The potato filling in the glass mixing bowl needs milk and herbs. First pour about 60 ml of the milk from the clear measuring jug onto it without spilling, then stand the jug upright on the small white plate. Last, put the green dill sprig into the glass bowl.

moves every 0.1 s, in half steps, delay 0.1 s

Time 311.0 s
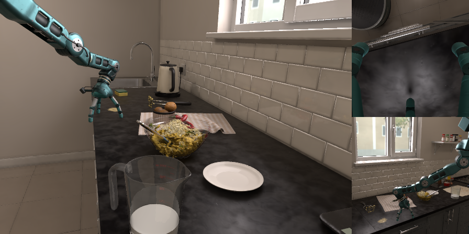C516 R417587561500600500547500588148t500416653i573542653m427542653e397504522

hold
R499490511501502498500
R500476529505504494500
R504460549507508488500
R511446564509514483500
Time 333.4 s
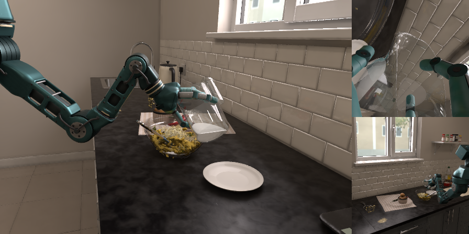C516 R525545450597523506523403499099t500425652i524514650m439535652e430564452

Rt497522503m543494498
Rt497522503m543494498
Rt497522503m544494498
Rt497522503m544494498
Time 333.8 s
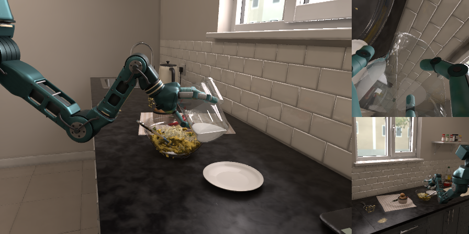C516 R525545450597523506523403499099t500425652i524514650m439535652e430564452

Rt497522503m544494498
Rt497522503m544494498
Rt497522503m544494498
Rt497522503m544494498
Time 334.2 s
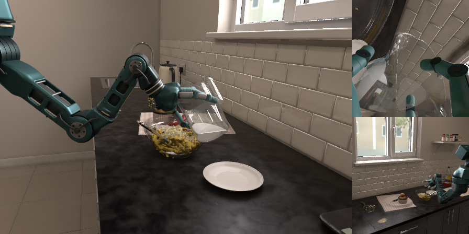C516 R525545450597523506523403499099t500425652i524514650m439535652e430564452

Rt497522503m544494498
Rt497522503m544494498
Rt497522503m544494498
Rt497522503m544494498
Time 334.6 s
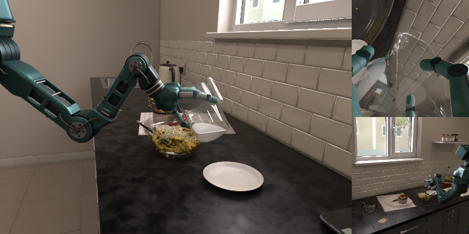C516 R525545450597523506523403499099t500425652i524514650m439535652e430564452

Rt497522503m544494498
Rt497522503m544494498
Rt497522503m544494498
R503496489505500503500t497522503m544494498
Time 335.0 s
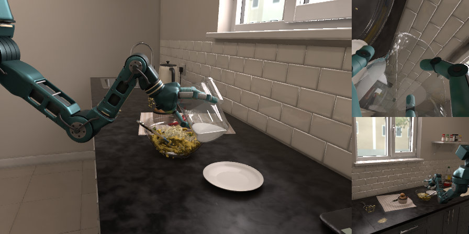C516 R525545450597523506523403499099t500425652i524514650m439535652e430564452

R511494474512500505500t497522503m544494498
R520494454519500509500t497522503m544494498
R525492443524500512500t497522503m544494498
R529492435531502514500t497522503m544494498
